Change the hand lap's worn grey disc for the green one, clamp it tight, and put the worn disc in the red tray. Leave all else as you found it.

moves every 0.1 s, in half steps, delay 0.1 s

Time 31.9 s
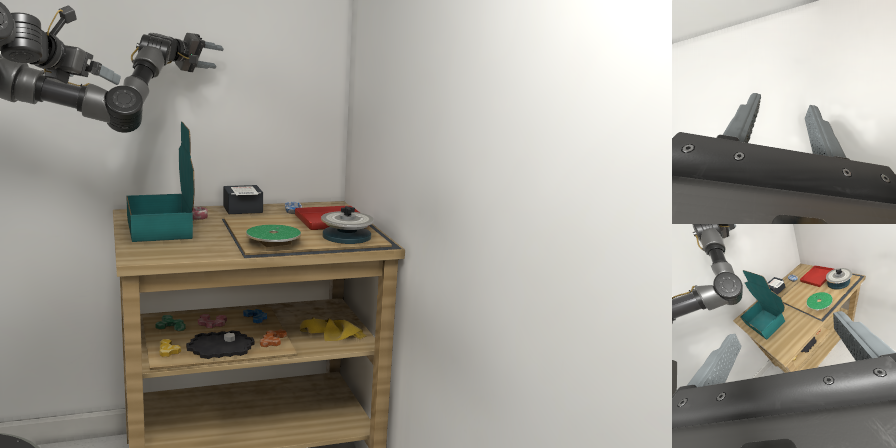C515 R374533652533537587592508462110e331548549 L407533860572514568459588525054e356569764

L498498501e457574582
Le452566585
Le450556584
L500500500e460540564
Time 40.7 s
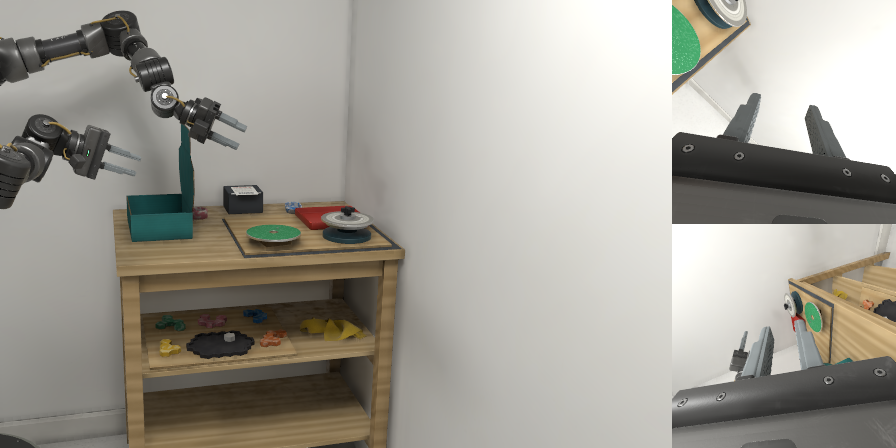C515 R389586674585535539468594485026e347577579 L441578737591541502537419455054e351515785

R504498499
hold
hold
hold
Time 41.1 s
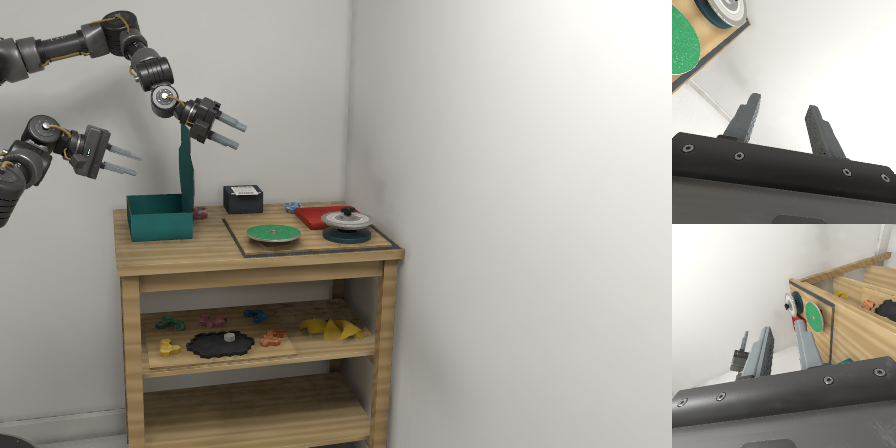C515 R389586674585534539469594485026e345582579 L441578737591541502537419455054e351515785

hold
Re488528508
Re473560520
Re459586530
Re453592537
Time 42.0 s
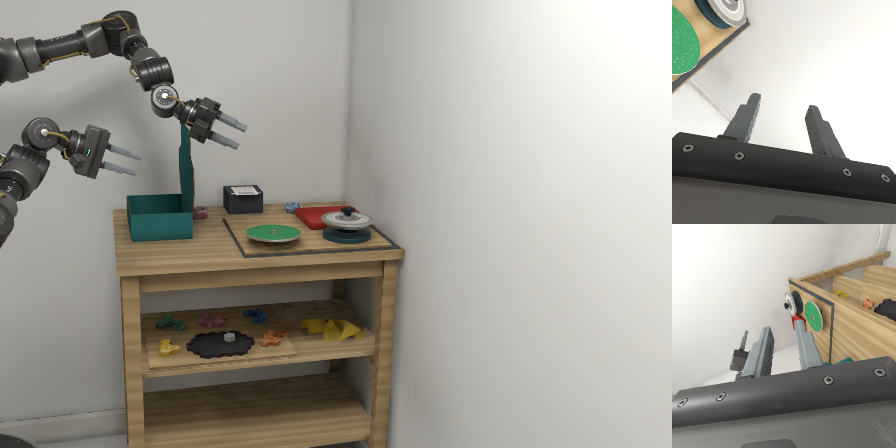C515 R389586674585535540468594485026e331608592 L441578737591541502537419455054e351515785

Re433580579
R503500497e430574588
Re429566597
Re428556606
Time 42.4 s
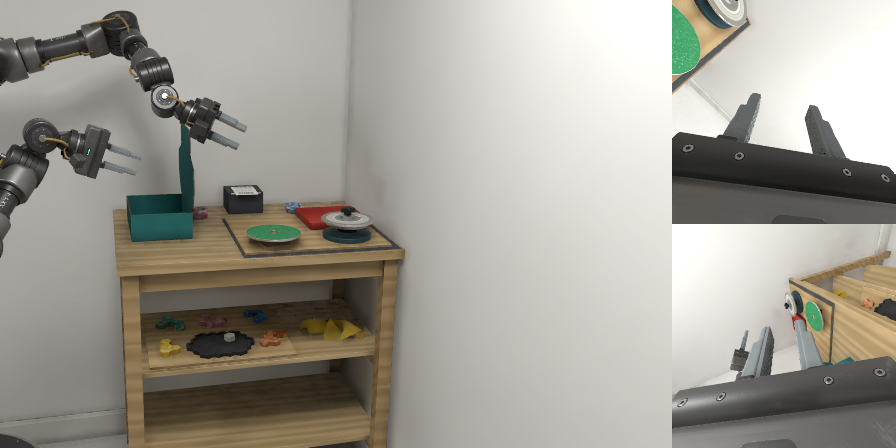C515 R389586674585535540468594485026e318622608 L441578737591541502537419455054e351515785

Re428546614
R503502497e443530595
Re468516555
hold
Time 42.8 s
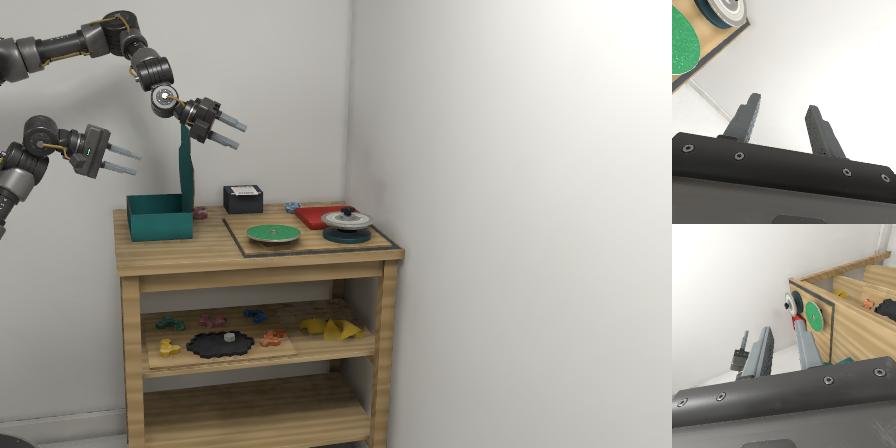C515 R389586674585535540469594485026e308629626 L441578737591540502537419455054e351515785

hold
hold
hold
B500500498
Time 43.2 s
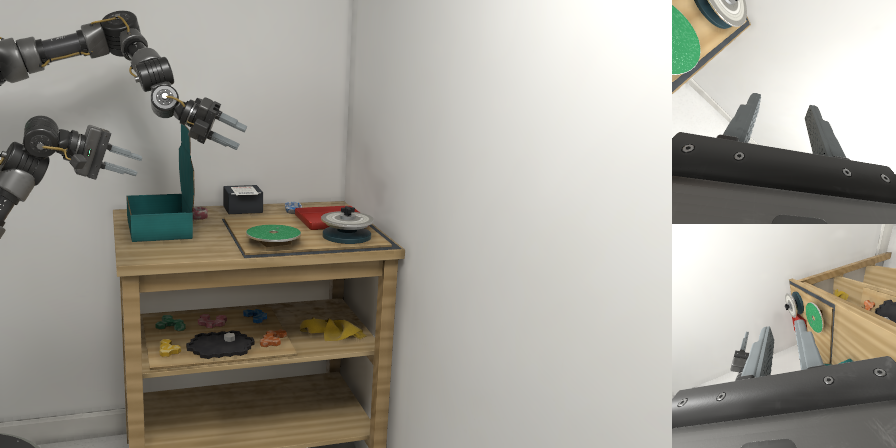C515 R389586674585535539469594485026e307629626 L441578737591541502537419455054e351515785

B502500492
B504500482
R501500497 B507500471
R503502495 L504502492 B510500460
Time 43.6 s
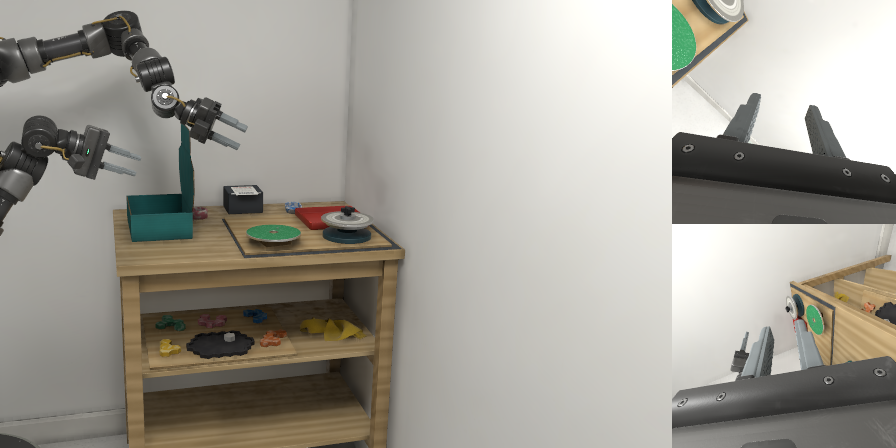C515 R389586670587534536468594486026e306629624 L444578731591540499535419454054e357515780

R501500496 B512499450
B514499441
L499500496 B515499434
R499500496 B517499429
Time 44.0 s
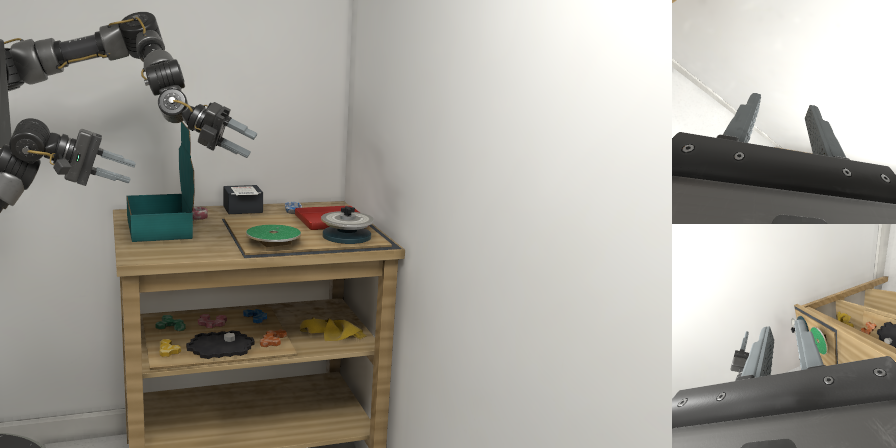C515 R391586649591535523467594491026e301629615 L454578700590541485528419449054e377515761

R499500496500502500500 B518499422
L501500496 B519499419
B520498417
L499498496500502500500 B520498418
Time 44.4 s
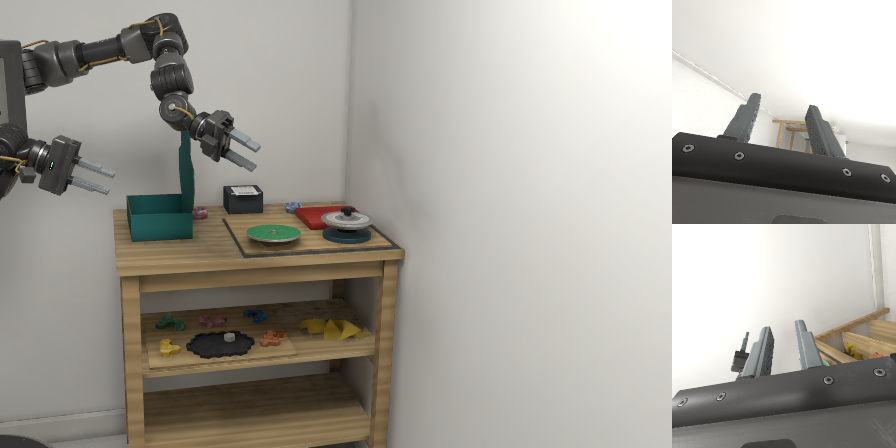C515 R386586617594535501465594499026e290629605 L459578654584541465516419444054e398515729

B519498419
L499498503 B518499423
B518499426
R499498503 B517499431
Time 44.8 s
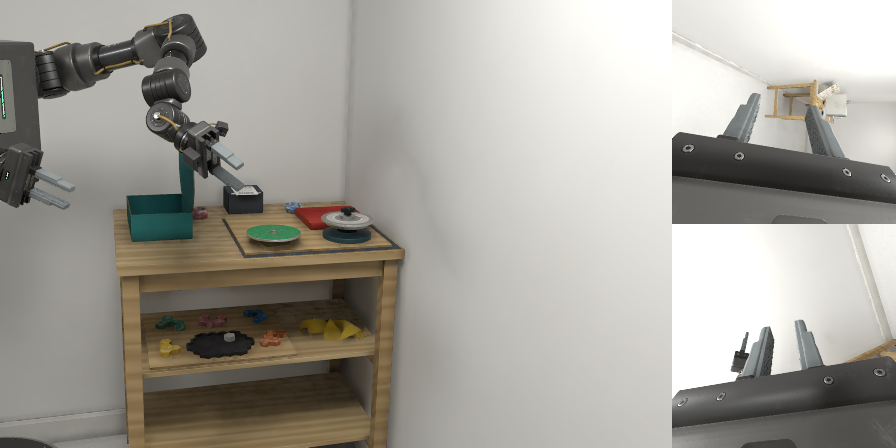C515 R374586588592535480466594507026e278629598 L453578606574541446502419442054e412515695

B515499437
L500500500 B512499447
L499498504 B510499456
B508499466
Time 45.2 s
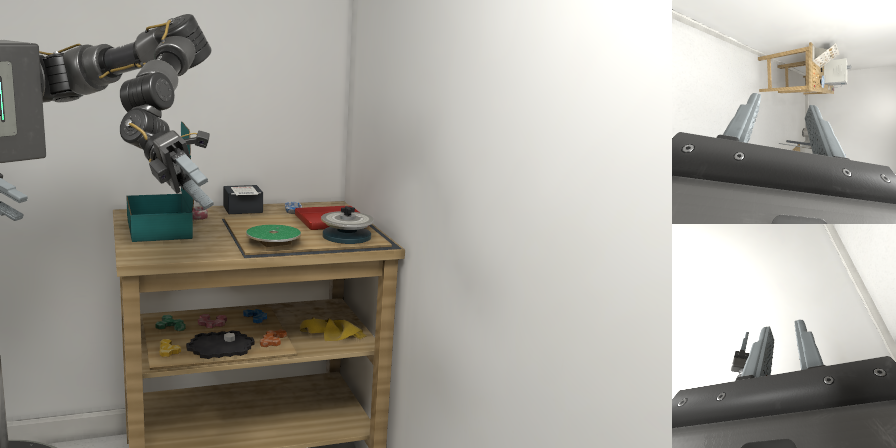C515 R361586567587535464468594513026e268629595 L442578571563541434492419442054e416515669

R501498504 B506500477
R503500503 L501500504500498500500 B503500488
R503500503500498500500 L504500505 B503500497
B508500502
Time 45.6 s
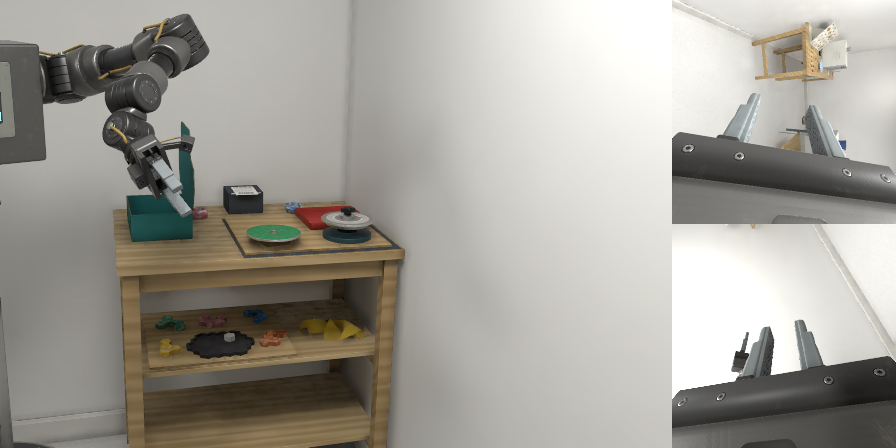C515 R356586561584535459469594515026e266629595 L437578561560541431489419443054e417515661

R501498502 B517500504
R503502497500500500500 B526500506
B534500508
B542500511
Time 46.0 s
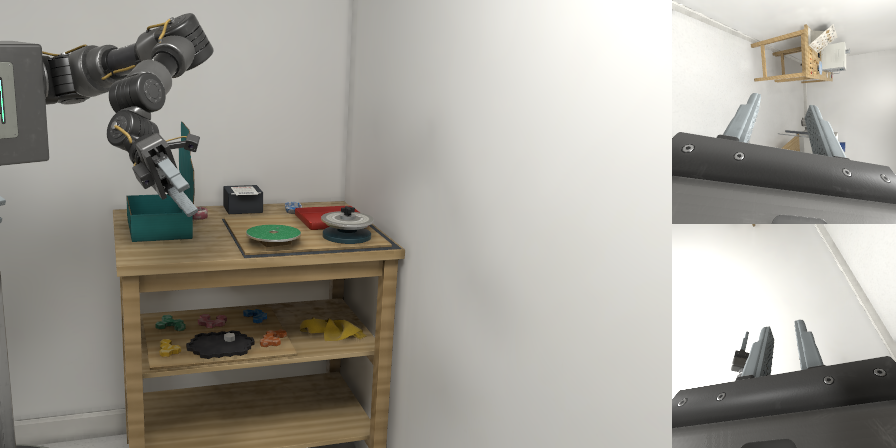C515 R362586557585534460469594514026e274629587 L443577558561540431489419443054e424515656

B549500512
B556501513
B562501514
B566501513
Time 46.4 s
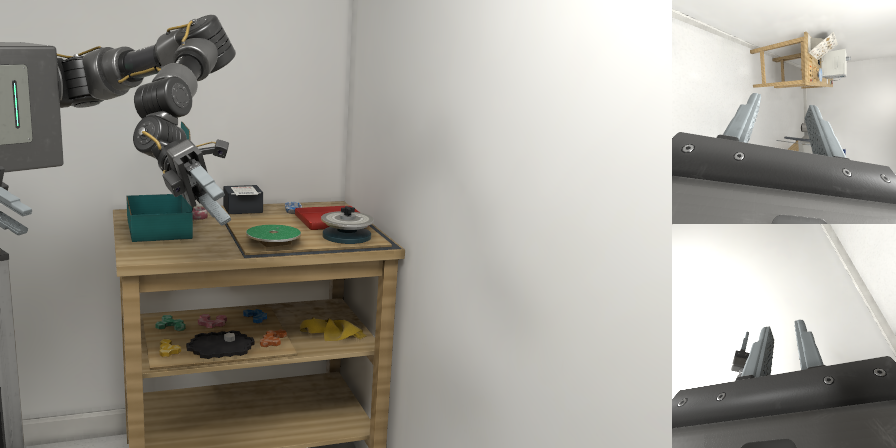C515 R380586545587534463469594513026e293629570 L462578548563540434491419442054e440515645

B570501513
B572501514
B573501515
B574501515
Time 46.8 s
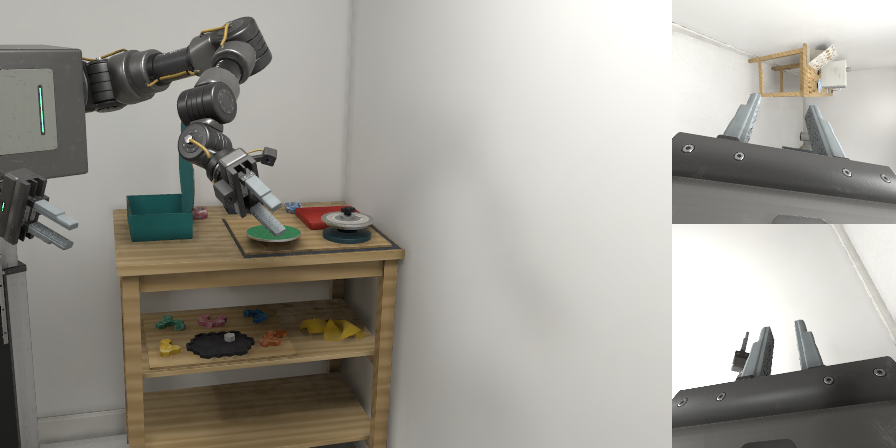C515 R406586527588534467468594512026e318629550 L487578534565541436494419442054e462515630

B573501515
R502500499 B571501514
B568501514
B564501513
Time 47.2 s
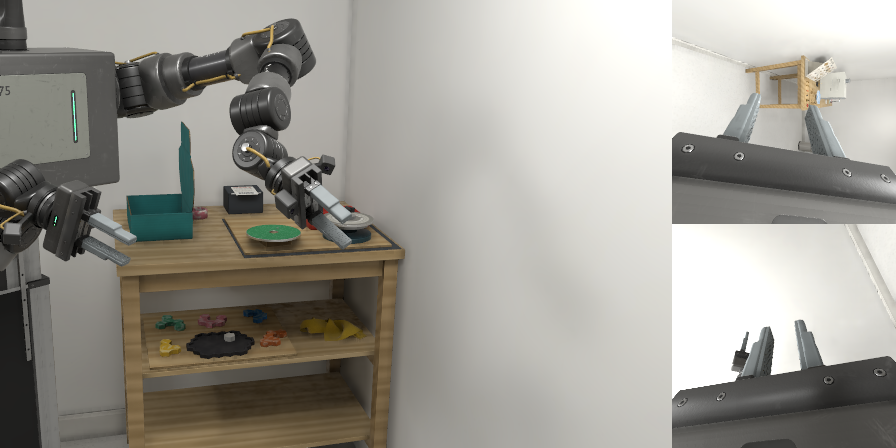C515 R434586511589534471467594511026e344629530 L515578521568541439496419442054e484515616

B558500511
B553500510
B547500510
B539500510
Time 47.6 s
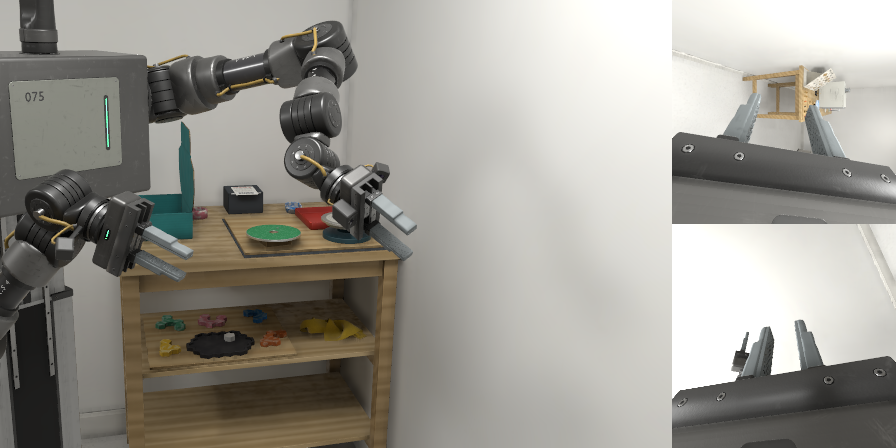C515 R456586499590534473467594510026e364629515 L536578511570541441498419442054e502515606

B531500507
B523500505
B514500503
hold
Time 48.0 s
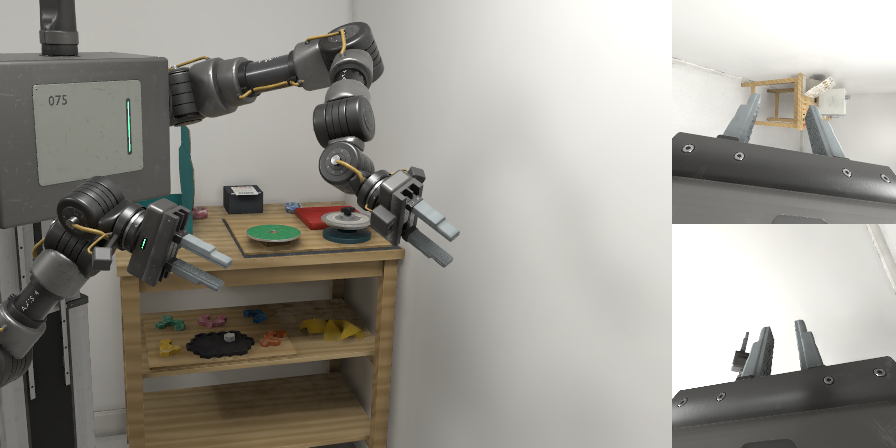C515 R467586493590535475467594509026e374629509 L548578507571541443499419442054e510515602

B501500504
B501500511
B503500521
R504502501 B505500530
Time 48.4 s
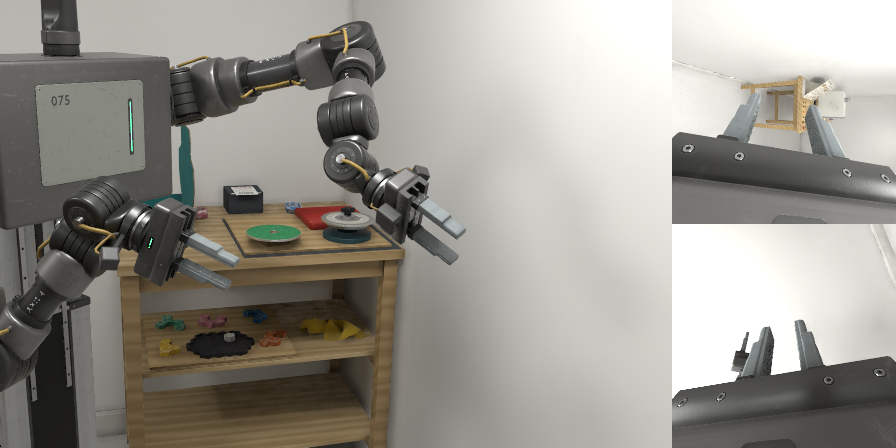C515 R469586495591534477467594508026e377629509 L549578511573540444501419442054e510515606

L505504503 B506500539
L503502503 B507500547
R499498504 B509500554
L499496504 B510501560
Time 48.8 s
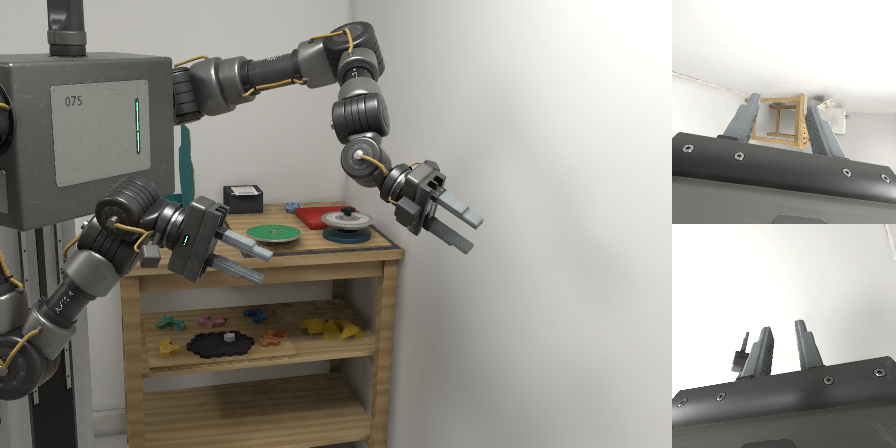C515 R483586506593534488466594504026e390629509 L561578531579541453508419442054e510515622

B511501568
B511501573
B512501577
L499500503 B513501581
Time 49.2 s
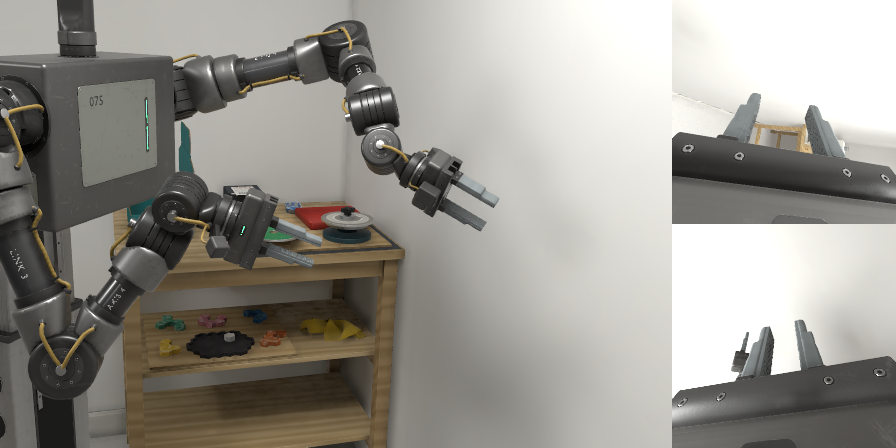C515 R502586527594534507466594498026e411629512 L573578568586541470519419445054e504515648

R499498503 B513501584
L499500503 B513501586
R501500502 B513501585
B514501586
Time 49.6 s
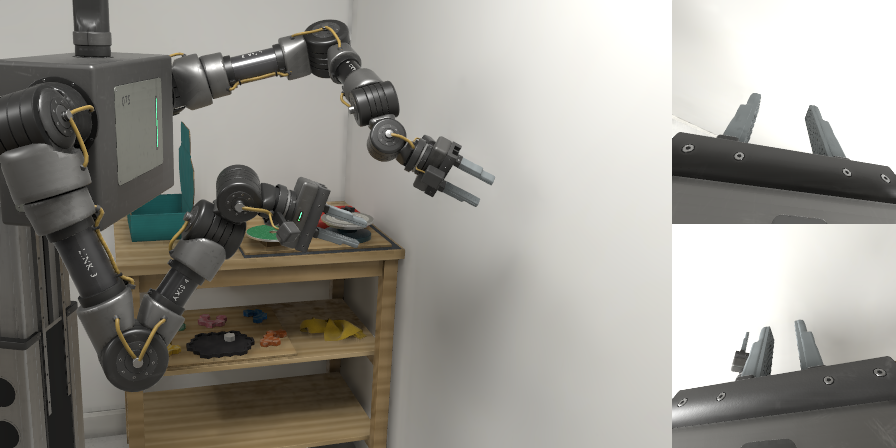C515 R518586559589534529467594489026e434629522 L577578615591541492532419451054e491515677

B514501585
B513501584
B513501582
B512501577
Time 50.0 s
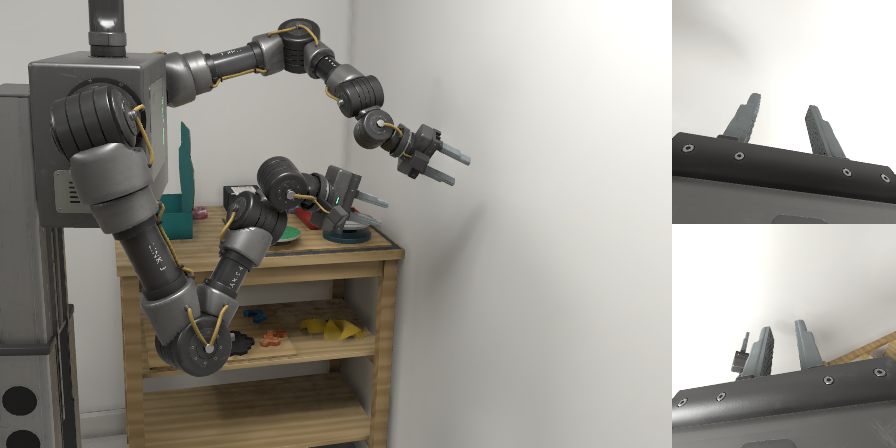C515 R527586593579534550471594482026e453629536 L570578662590541514543419460054e472515700

B511501573
L499498498 B510501567
B510501561
R499500496 L501498496 B509501554
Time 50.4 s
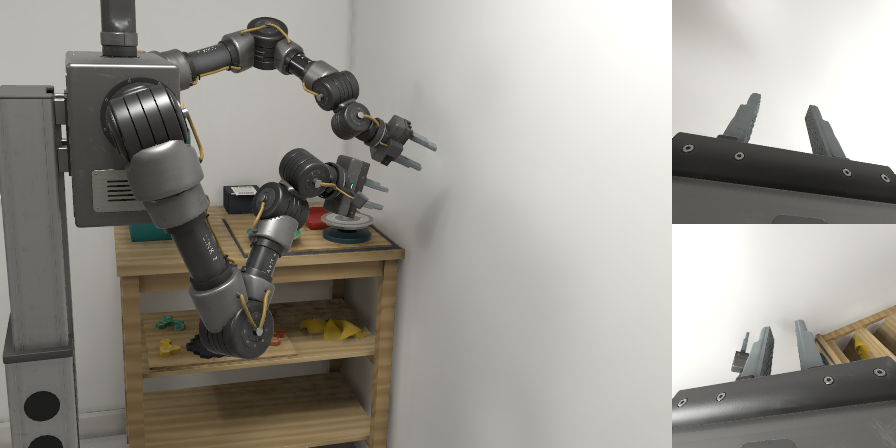C515 R527586623567534565475594476026e467629551 L555578699586541532550419470054e452515716

B507501546
B506501538
B505501530
L501498497 B504500522
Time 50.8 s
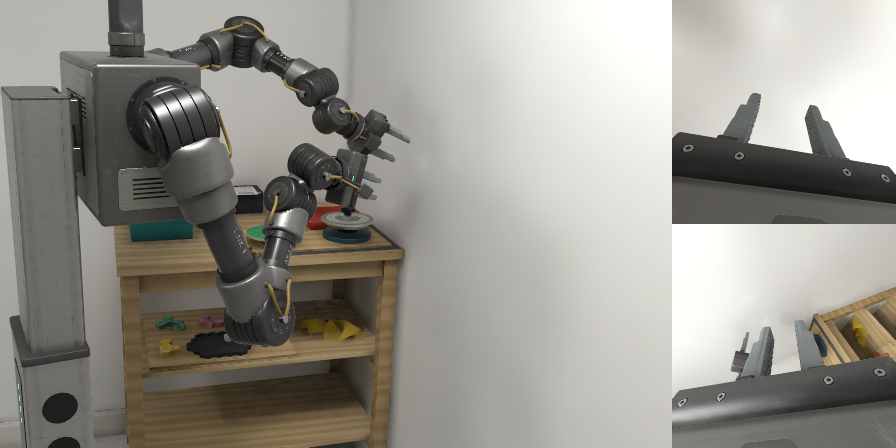C515 R524586641558534573479594473026e473629561 L542578720581541543553419476054e439515723

R501500497 L501500497 B502500513
L503500495 B502500506
R501498496 B507500508
B517501517
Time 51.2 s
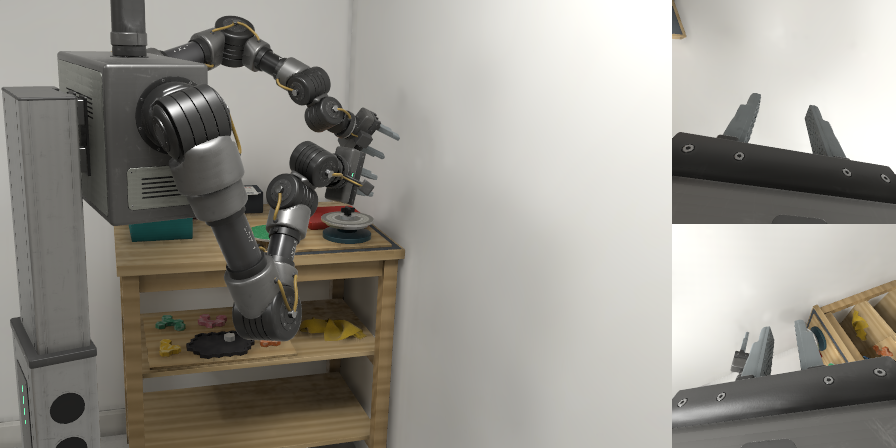C515 R523586646556534576480594472026e476629565 L539578725579541546554419478054e437515725

B529501528
R506504511 L504508511498500501500 B540502537
B548502546
L503506509 B556503554
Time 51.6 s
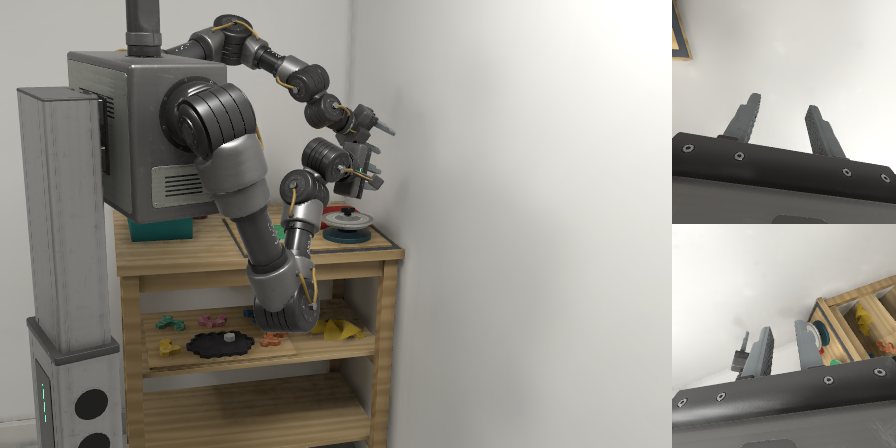C515 R528586664548534581482594471026e491629582 L536578746574541553556419484054e434515737

R498500501 B563504561
L497500503 B566504566
B569504568
R497502505 B570504568
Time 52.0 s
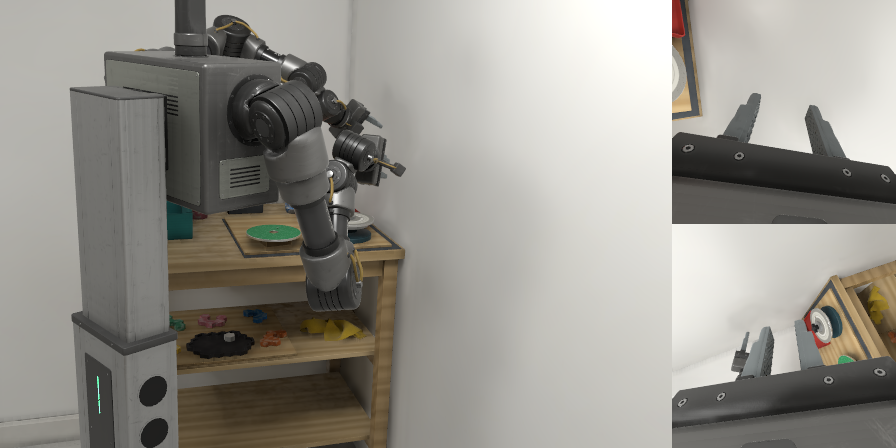C515 R534586703533534588488594468026e512629616 L527578784564541566558419494054e428515758

L499500503 B569505569
B564504565
B559504559
R496496495 B552503551
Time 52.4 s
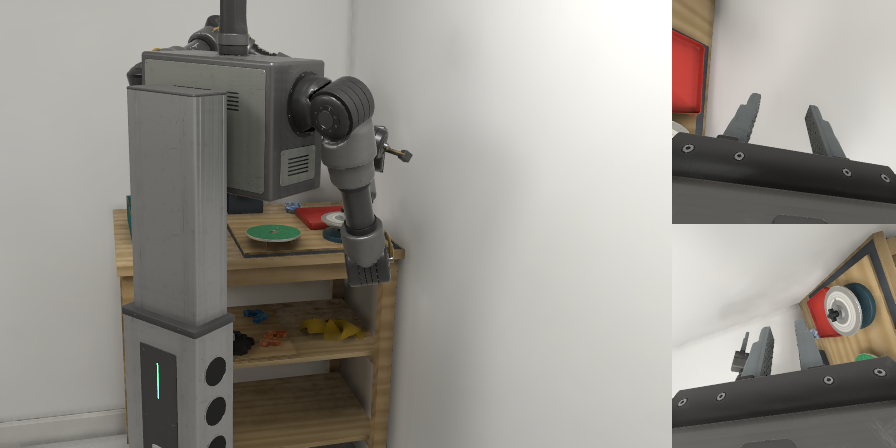C515 R532587746515535593494594466026e527629654 L509579824550541576558419506054e417515778

B545502544
L503496495 B534502533
B524501524
R500496494 B512501511
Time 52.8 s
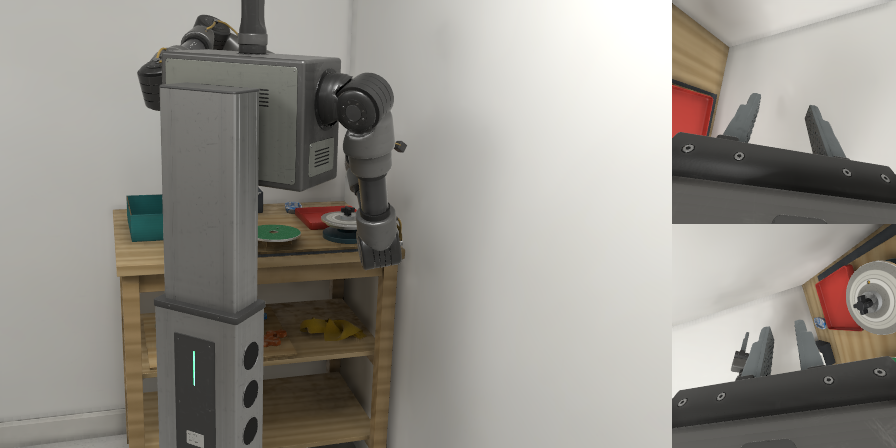C515 R526587771504535594499594465026e532629676 L494579846540541582557419513054e410515788

R501496489 L501494489
hold
hold
hold
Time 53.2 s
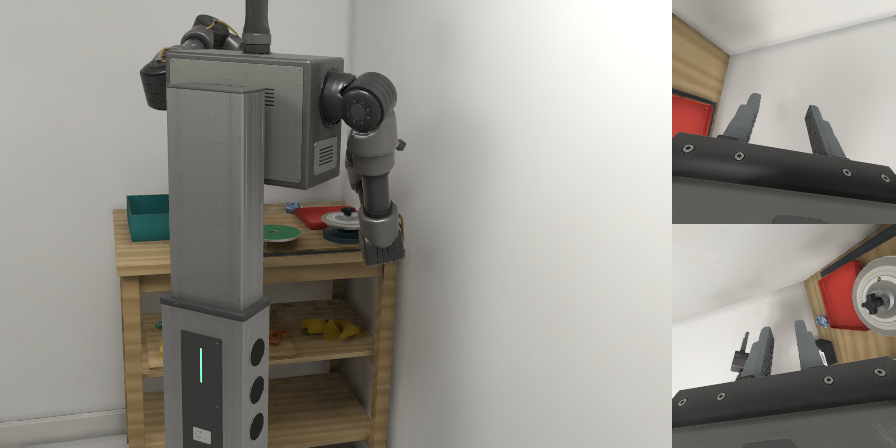C515 R527586772503534594499594466026e533629677 L494578846540541582557419513054e410515788

hold
hold
hold
hold
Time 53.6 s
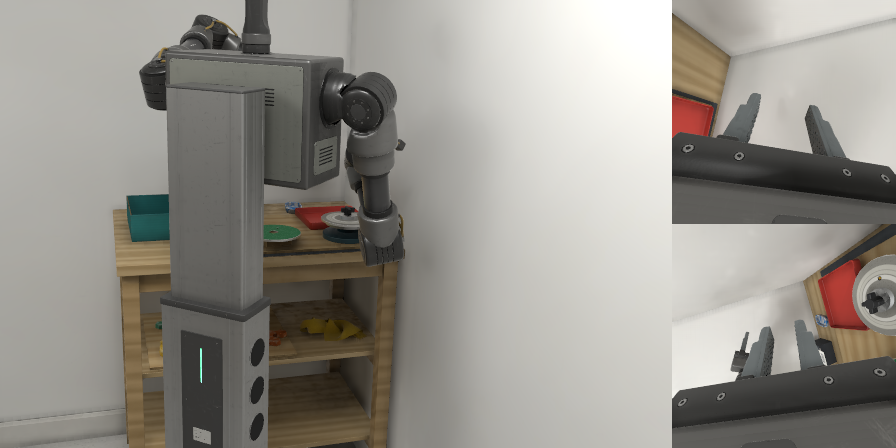C515 R526586773503534594499594466026e533629678 L493578847539541582557419513054e410515788

R499498498
hold
hold
R503528495493502498500 L511510482489526506500
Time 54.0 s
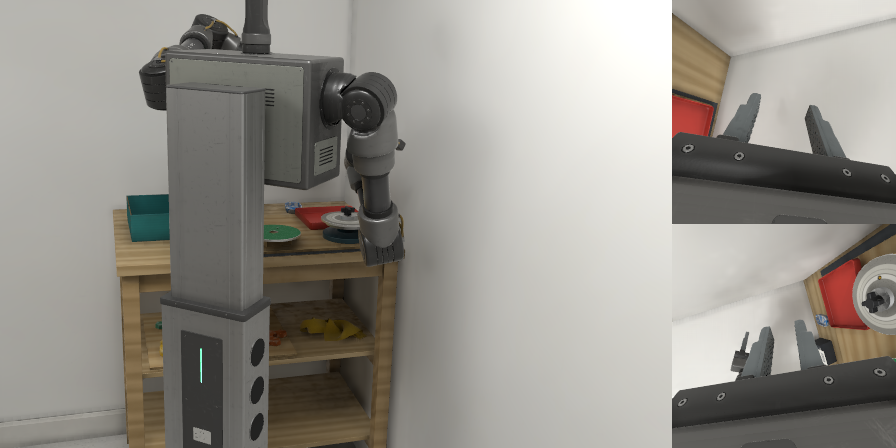C515 R526586772503534594499594466026e532629678 L493578847539541583557419513054e410515788

R508560485487502498500 L523518456481554513500e436500504
R511596475480504496500 L533522434475580521500e422508505
R509612470477504495500 L536524423475594525500e444508504
R510622465477504495500e522516408 L534526419477600531500
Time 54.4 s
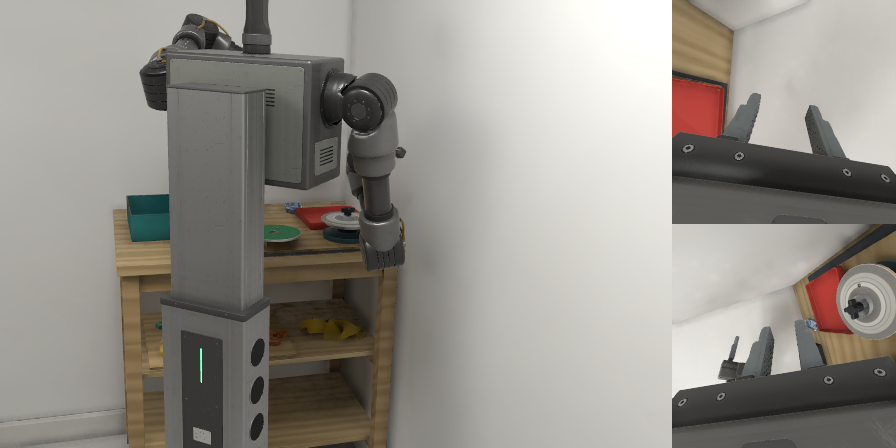C515 R527598770505543590500590457026e533632667 L498582839559555559567426501054e399516789

R508622461482502496500e543508408 L534528417480602536500
R503618453489498497500e550504401 L532528418486602540500e558490496
R496612449495496497500e534500392 L528530419493600542500e588494492
R480598452513490500500e523496379 L520534422499600542500e611496486
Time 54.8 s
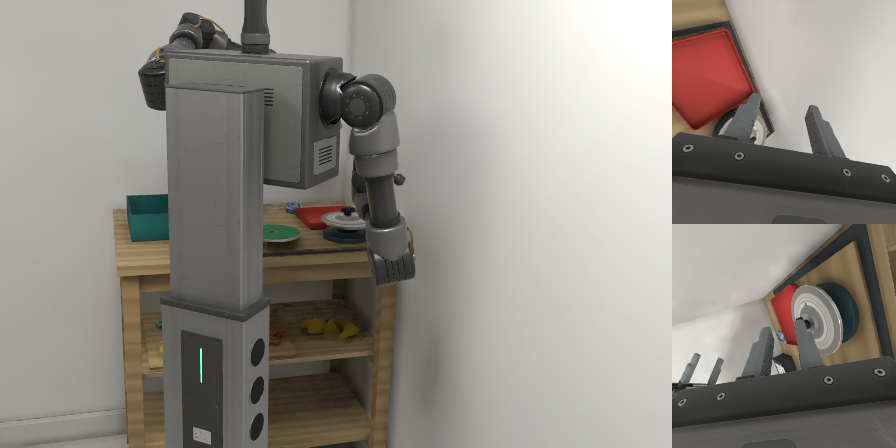C515 R529621762507552585502585448026e540633648 L503587824566575509572442462054e407514788

R467580463531486504500 L517538423505600540500e633496475
R460560475549484507500 L515546425513600538500e644502465
R463542489559484508500 L518554429518598536500e649510453
R466536507562486509500 L520566432526598534500e644522446
